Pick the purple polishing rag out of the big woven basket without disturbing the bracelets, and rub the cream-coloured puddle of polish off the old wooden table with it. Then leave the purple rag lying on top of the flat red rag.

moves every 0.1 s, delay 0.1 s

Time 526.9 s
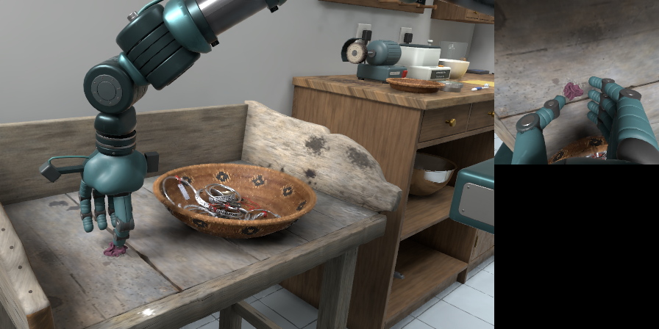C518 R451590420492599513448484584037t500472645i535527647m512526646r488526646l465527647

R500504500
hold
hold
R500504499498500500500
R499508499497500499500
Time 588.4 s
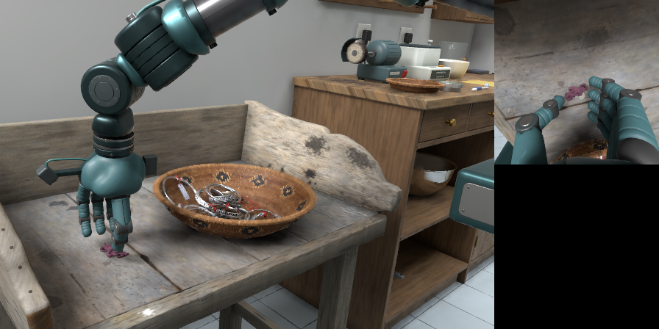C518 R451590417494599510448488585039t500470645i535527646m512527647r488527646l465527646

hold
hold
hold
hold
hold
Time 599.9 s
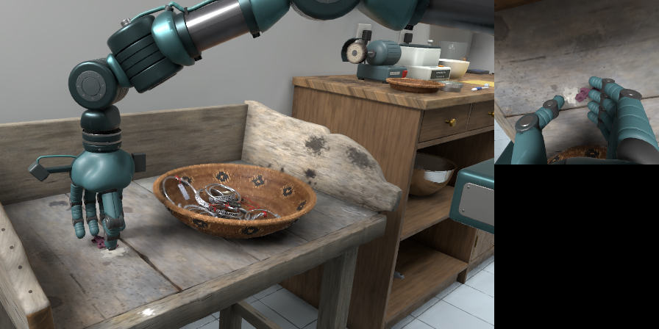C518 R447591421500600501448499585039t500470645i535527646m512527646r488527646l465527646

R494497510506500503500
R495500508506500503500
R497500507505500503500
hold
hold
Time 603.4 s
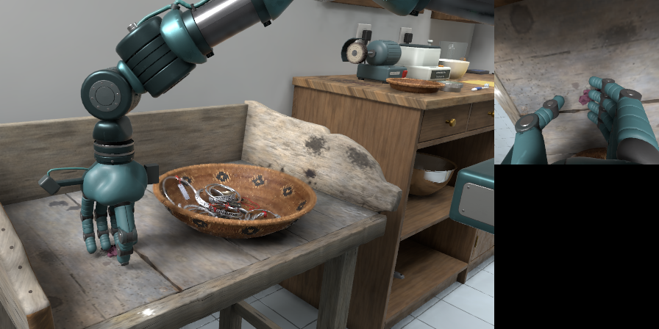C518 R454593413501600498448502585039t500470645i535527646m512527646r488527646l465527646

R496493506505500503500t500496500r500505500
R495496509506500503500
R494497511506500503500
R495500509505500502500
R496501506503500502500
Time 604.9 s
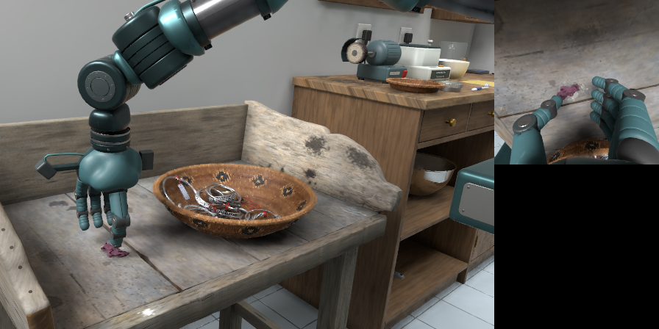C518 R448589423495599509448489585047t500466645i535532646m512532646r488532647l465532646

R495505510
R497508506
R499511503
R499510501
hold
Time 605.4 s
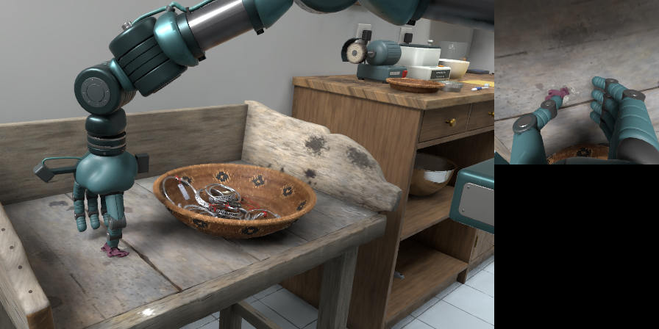C518 R447593426495599509448489585047t500466645i535532646m512532646r488532647l465532646

R500502499
hold
Rt500499500
hold
R500501500
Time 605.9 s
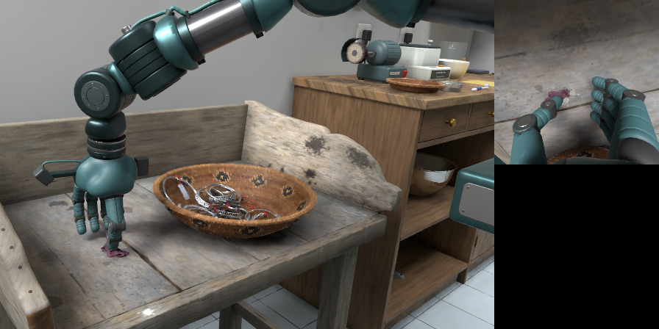C518 R447594426495599509448489585048t500466645i535532646m512532646r488532647l465532646

hold
hold
R500501500
hold
R500501499t500498499
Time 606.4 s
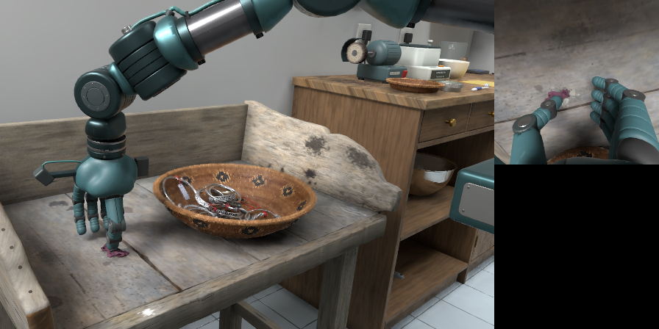C518 R447594426495599509448490585048t500466644i535532646m512532646r488532647l465532646

hold
R500501501t500498500
R500501504
R501501506
R500501507
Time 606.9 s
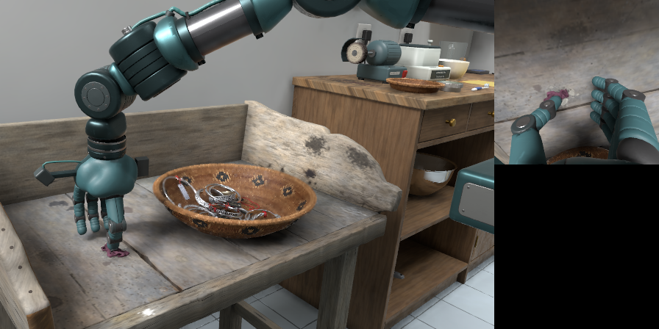C518 R447594427495599509448490585049t500465644i535532646m512532646r488532647l465532646

R499501509
R496501509
R493500508
R493500505t500501500
R494501502
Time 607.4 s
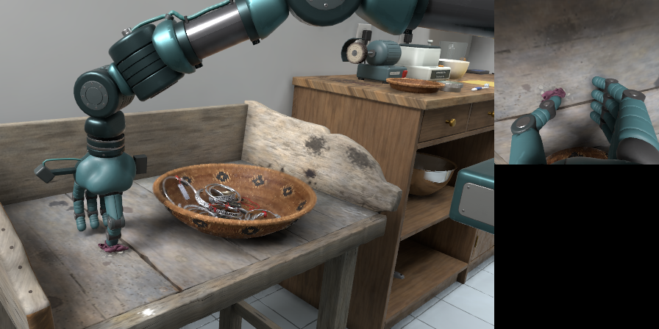C518 R444594430495599509448490585049t500465644i535532646m512532646r488532647l465532646

R495502498
R495501496
R498502494t500501500
R500501494
R503501494
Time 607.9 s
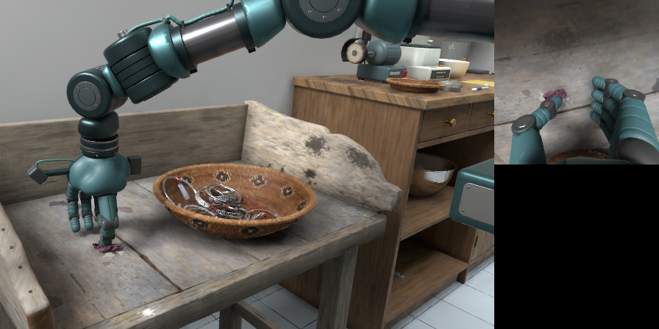C518 R443594429495599509448490585048t500466644i535532646m512532646r488532647l465532646

R505501495
R506501497t500499501
R506501500
R507501502t500498501
R507501502
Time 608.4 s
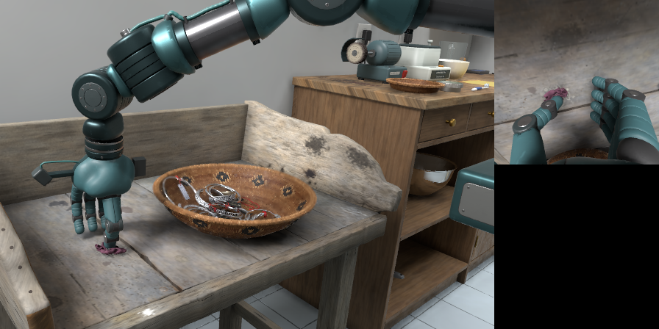C518 R445595428495599509448490585047t500467644i535532646m512532646r488532647l465532646

R505501503
R502501504t500498501
R499501504t500498501
R497501503
R494501502t500499500
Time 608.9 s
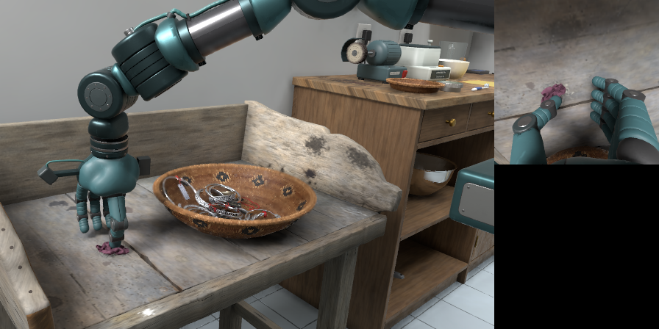C518 R446594429495599509448490585049t500465645i535532646m512532646r488532647l465532646

R492501499
R492501494
R494501490
R497501488t500500499
R500501488
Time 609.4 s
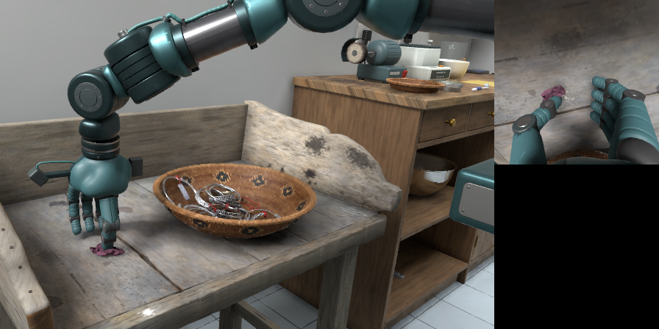C518 R444595427495599509448490585049t500465645i535532646m512532646r488532647l465532646

R504501490
R507500493t500499500
R509500497
R510500500
R509501504
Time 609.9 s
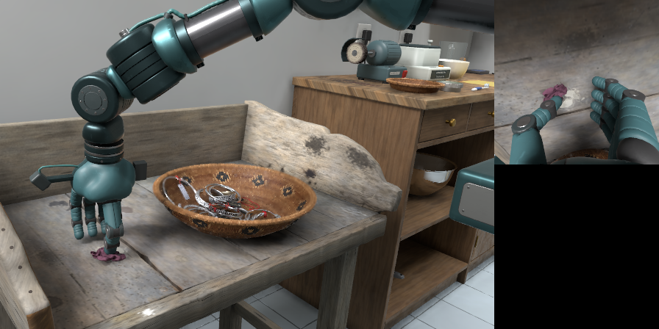C518 R447595423495599509448489585048t500466644i535532646m512532646r488532647l465532646

R507501508t500498501
R504501511
R500501511
R496501509
R492501508
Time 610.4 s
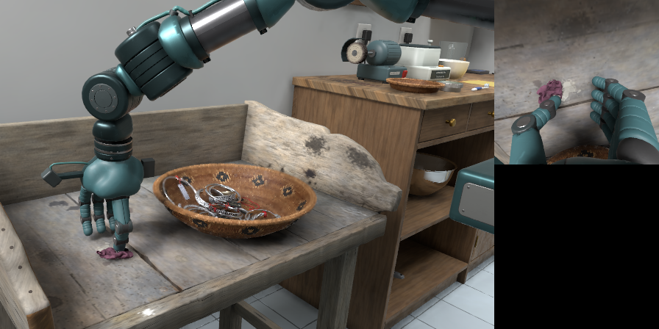C518 R449595427495599509448490585050t500464645i535532646m512532646r488532647l465532646

R490501505t500501500
R489501500t500502500
R490501495
R492501492t500502500
R496501490t500502500
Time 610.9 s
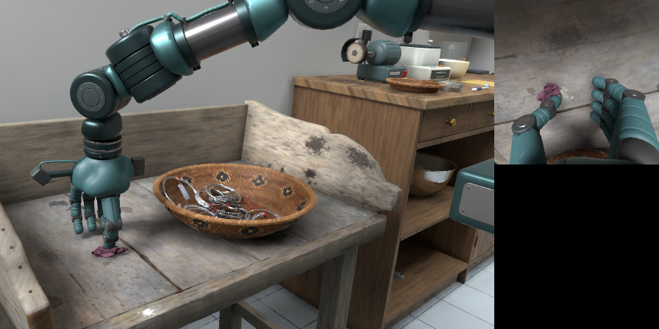C518 R444595427495599509448490585049t500465645i535532646m512532646r488532647l465532646

R500501489
R504501490
R507501492
R509501496
R510501500t500498500
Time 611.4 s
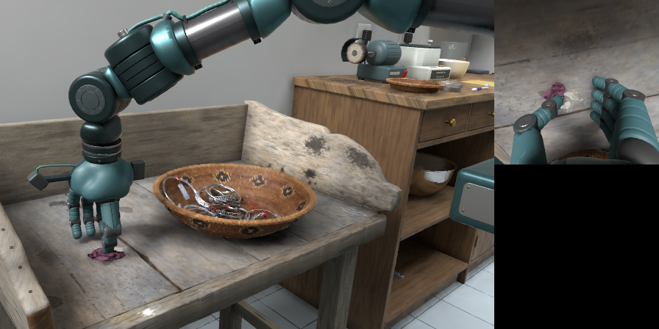C518 R446595423495599509448489585046t500468644i535532646m512532646r488532647l465532646

R510501505t500497500
R507501508
R504501510t500497500
R500501511
R496501510
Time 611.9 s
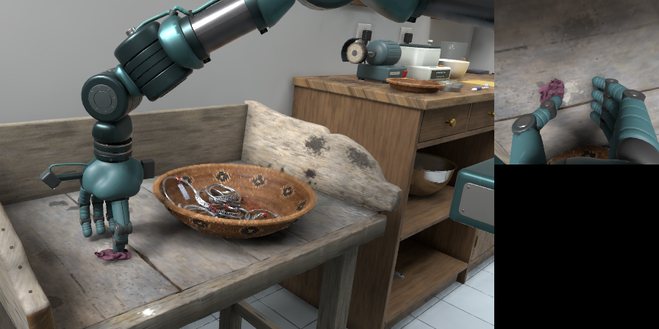C518 R449595426495599509448490585049t500465644i535532646m512532646r488532647l465532646

R492501508
R490501504
R489501500
R490501496t500501500
R492501493
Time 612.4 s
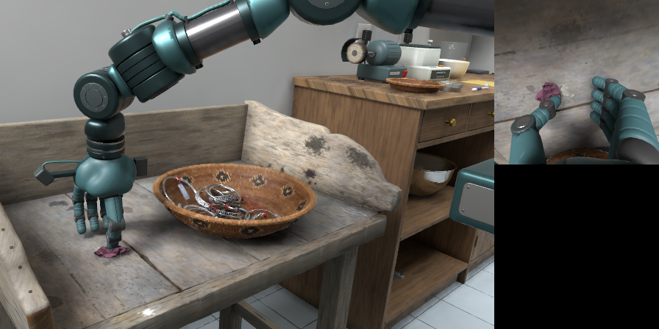C518 R445595428495599509448490585050t500464644i535532646m512532646r488532647l465532646

R496501491
R501501490t500501501
R505501493
R507501496
R507501499t500498501
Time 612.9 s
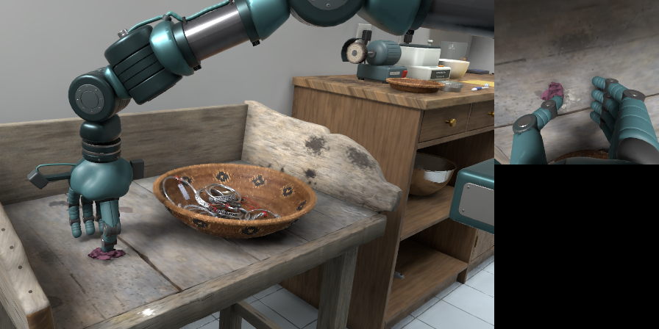C518 R446595424495599509448490585046t500468644i535532646m512532646r488532647l465532646

R507501500
R507501498t500497501
R507501495t500496500
R506501491
R505501490
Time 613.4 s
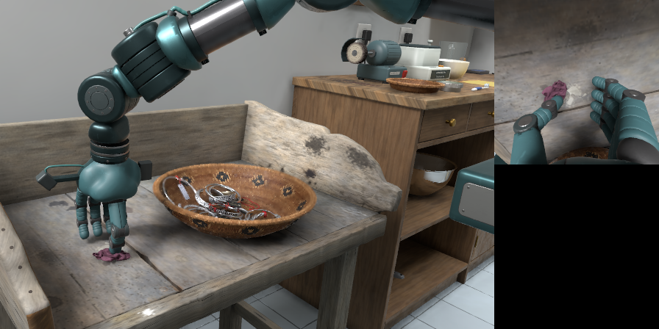C518 R449595423495599509448490585046t500468644i535532646m512532646r488532647l465532646

R505501489t500496500
R506501489t500496501
R506501490
R505501493t500496501
hold
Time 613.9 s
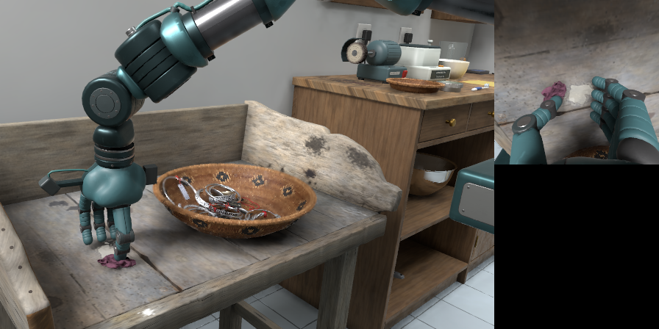C518 R452595418495599509448490585048t500466644i535532646m512532646r488532647l465532646

R501501499
hold
hold
R500498500
R500494500
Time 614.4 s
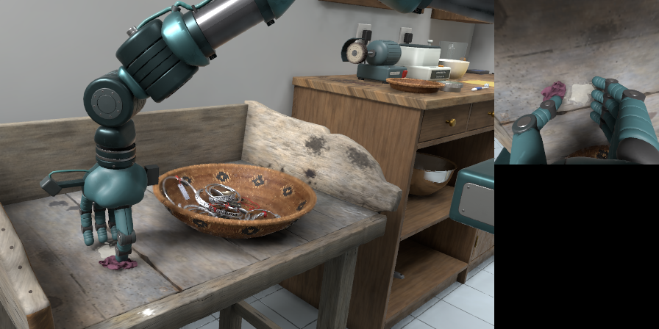C518 R452594418495599509448490585049t500465645i535532646m512532646r488532647l465532646

R500491499
R501490497i500502500m500502500r500502500l500502500
R503491491t500500499
R505493486
R506497483
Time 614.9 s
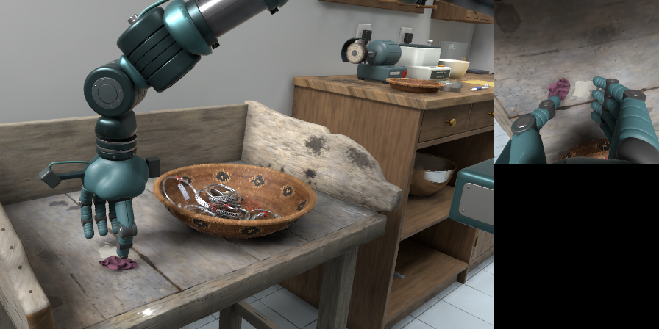C518 R454590414495599509448489585052t500463645i535533646m512533646r488533646l465533646

R506500485
R504502489
R502502494
R501502497
hold
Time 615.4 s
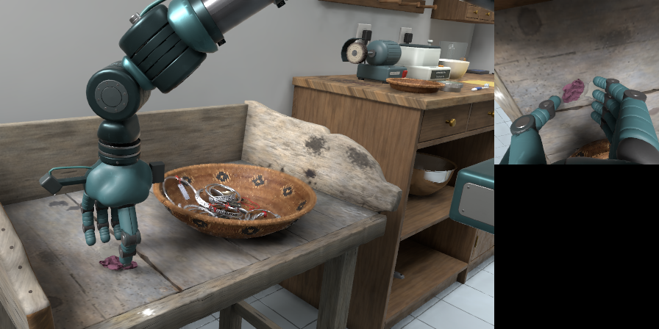C518 R456591409495599509448489585052t500464644i535533646m512534646r488533646l465533646

hold
hold
R499502499497500499500
R498505499495500497500
R498508499494500496500
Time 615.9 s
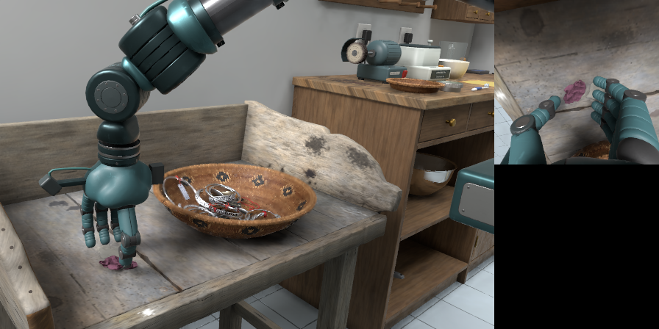C518 R456592409497600506448493585052t500464644i535533646m512534646r488533646l465533646

R498509499494500497500
R499509500496500498500
R499508500t500502500i500499500m500499500r500498500l500499500
R500505500499500500500t500505500i500495500m500495500r500495500l500495500
R499502502
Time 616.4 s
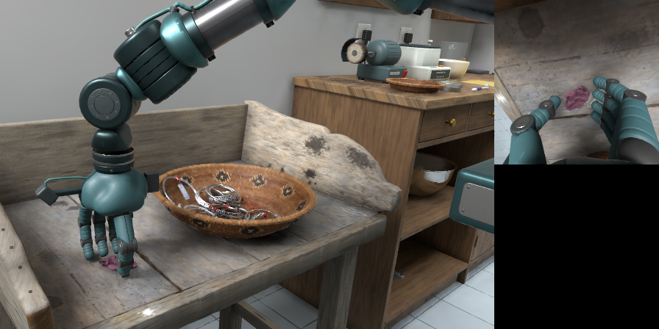C518 R455596409500600500448500585050t500465644i535532646m512532646r488532646l465532646

R498500505t500505500m500496500r500496500l500496500
R497500508t500502500i500499500m500499500r500499500l500499500
R495500511t500507499i500498500m500498500r500498500l500498500
R494500513t500512497i500496499m500496499r500495499l500496499
R493500514t500513497i500495499m500495499r500495499l500495499
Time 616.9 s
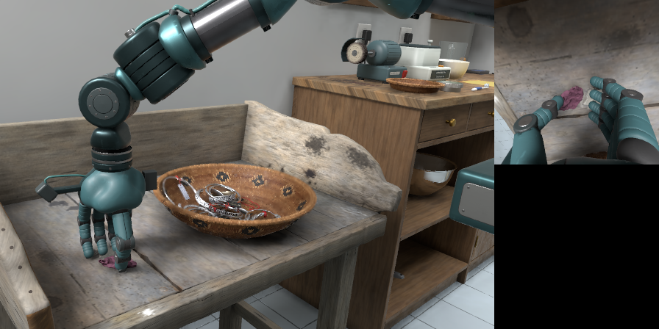C518 R453596413500600500448500585038t500472644i535527646m512528646r488527646l465527646

R494501514t500498500i500501500m500500501r500501500l500501500
R494500513t500494502i500502501m500502501r500503501l500502501
R495500512
R496500509
R497500507
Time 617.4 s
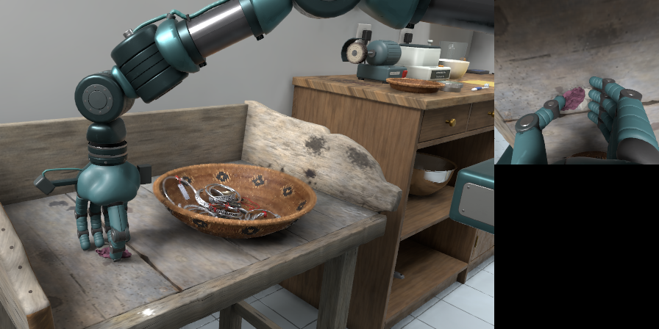C518 R450596419500600500448500585038t500471644i535528647m512527647r488527647l465528647

R497500505
R498500505
R498500505
R498500505
R498501503
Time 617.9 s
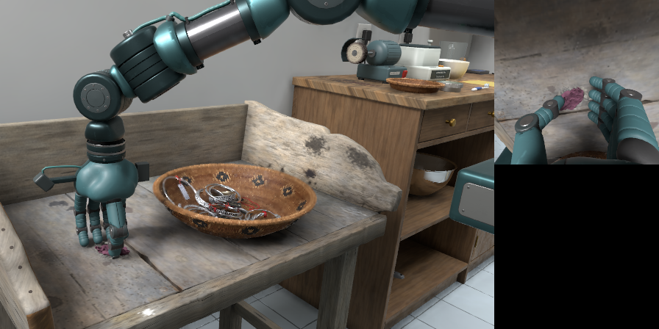C518 R449596421500600500448500585040t500470644i535528647m512528647r488528647l465528647

R498501501
hold
R499500498
R500500497
R501500495
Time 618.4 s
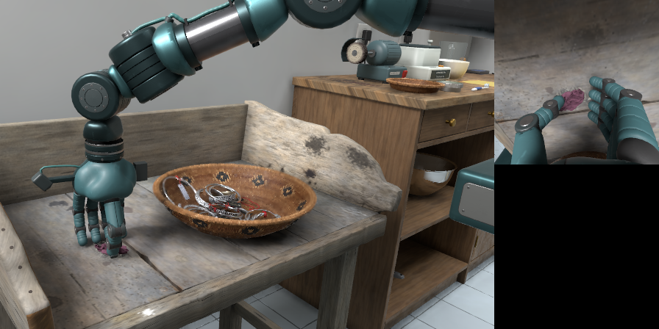C518 R448596421500600500448500585040t500470644i535528647m512528647r488528647l465528647

R502500495
R502500494
R502500495
R503500495
R503500496
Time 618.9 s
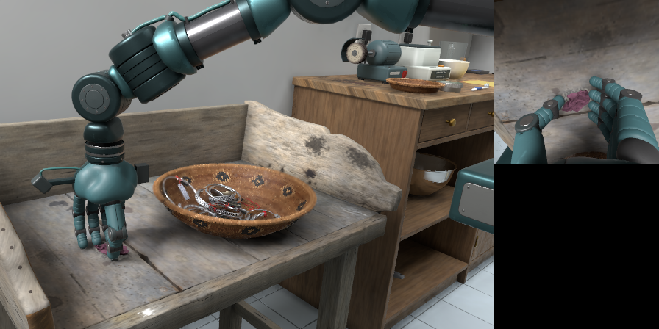C518 R449596419500600500448500585040t500470644i535528647m512528647r488528647l465528647

R503500496
R503500497
R503500499
R502501501
R501501502
